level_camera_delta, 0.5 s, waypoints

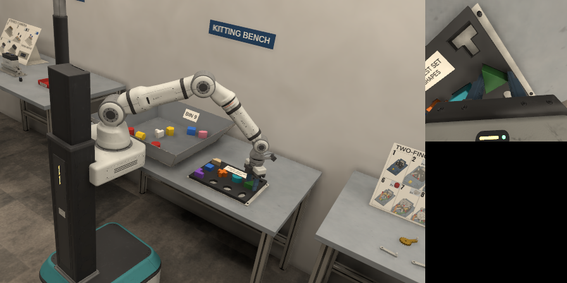R 305 906 1428, -1 100 0, 46 1 -89, 44. Base. Camera 945, 6 44 90, 99 -13 0

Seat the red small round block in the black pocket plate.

R500498500500500500510 B500500500
